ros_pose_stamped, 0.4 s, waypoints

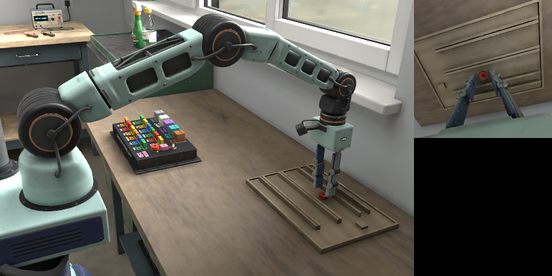R 695 -16 57, 0 -1 -100, 1 100 -1, 38. Base. Camera -15 -785 645, 39 82 -41, 91 -42 0
pose: {position: {x: 0.6949, y: -0.0159, z: 0.0569}, orientation: {x: -0.005, y: -1.000, z: 0.007, w: 0.001}}
gripper: {position: 0.0383}
base: {forward: 0.0000, left: 0.0000, turn_left: 0.000}

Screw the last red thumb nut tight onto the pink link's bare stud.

pose: {position: {x: 0.6975, y: -0.0161, z: 0.0401}, orientation: {x: -0.005, y: -1.000, z: 0.007, w: 0.000}}
base: {forward: 0.0000, left: 0.0001, turn_left: 0.000}
